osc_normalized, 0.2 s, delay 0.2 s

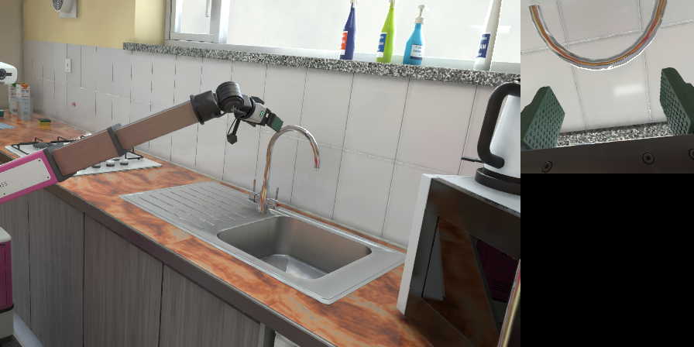R 543 746 1254, 1 91 -42, -100 1 0, 94. Camera 1486 -307 1430, -65 72 -24, 72 68 10

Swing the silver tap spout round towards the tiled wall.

done
